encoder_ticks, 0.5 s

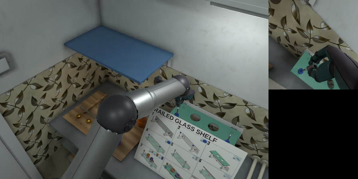R joints 13 39 9 71 5 34 -17, 716 -46 1104, 0 0 -100, 99 10 0, 10, tips 15 34 124, 24 58 125, 6 59 125, -10 43 56, -22 41 51. Torso joints 743. Base. Camera 24 -288 1834, 59 44 -68, 60 -80 0
2195,2489,2146,2861,2105,2434,1854,10,15,34,124,24,58,125,6,59,125,-10,43,56,-22,41,51,743,0,0,2048

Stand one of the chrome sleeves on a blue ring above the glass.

2196,2497,2148,2872,2106,2415,1850,0,16,41,122,23,54,124,7,55,123,-10,43,56,-21,41,52,743,0,0,2048
